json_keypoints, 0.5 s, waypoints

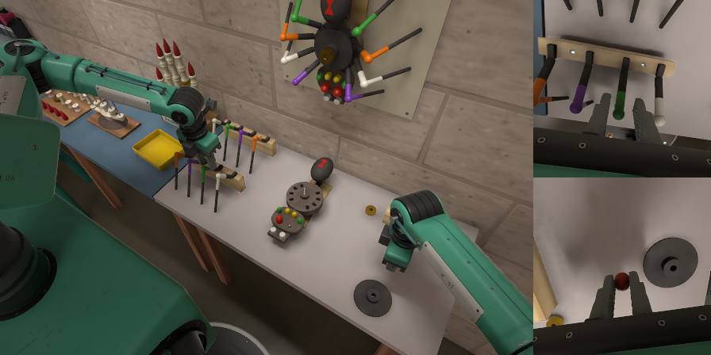R 519 -326 65, 1 0 -100, -100 -7 -1, 19. L 501 220 125, 4 0 -100, -1 -100 0, 30. Base. Camera 103 -323 801, 50 41 -76, 56 -82 -8
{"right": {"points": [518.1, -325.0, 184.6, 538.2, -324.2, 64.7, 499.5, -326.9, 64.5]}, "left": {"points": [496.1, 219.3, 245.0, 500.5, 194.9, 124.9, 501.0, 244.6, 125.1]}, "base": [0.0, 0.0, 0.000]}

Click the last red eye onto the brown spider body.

{"right": {"points": [487.6, -136.2, 222.4, 497.6, -134.5, 102.4, 478.0, -138.3, 102.3]}, "left": {"points": [496.0, 219.8, 244.8, 500.4, 195.4, 124.8, 501.0, 245.0, 125.0]}, "base": [0.0, 0.1, 0.000]}
